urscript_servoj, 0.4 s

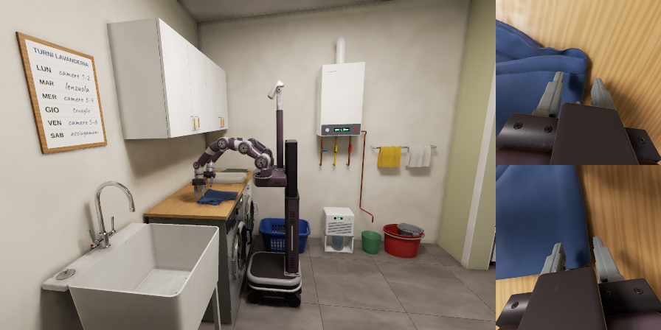R joints -4 52 22 62 46 52 -118, 560 -27 952, -1 57 -82, 100 0 -1, 44. L joints -5 50 16 69 -15 48 109, 553 192 944, -3 19 -98, 100 8 -1, 44. Torso joints 776. Base. Camera -83 1735 1484, 16 -97 -19, -99 -15 -3
servoj([-0.0690, 0.9075, 0.3786, 1.0869, 0.8038, 0.9108, -2.0568]) # right
rq_move(135) # right
servoj([-0.0802, 0.8768, 0.2847, 1.1958, -0.2565, 0.8402, 1.9057]) # left
rq_move(136) # left
set_torso([0.776])
set_base([0.000, 0.000, 0.0000])

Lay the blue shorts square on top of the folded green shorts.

servoj([-0.0680, 1.0026, 0.3408, 1.0051, 0.7855, 0.9512, -2.0189]) # right
servoj([-0.0782, 0.9642, 0.2572, 1.1136, -0.2638, 0.8886, 1.9089]) # left
set_base([0.000, 0.000, -0.0001])
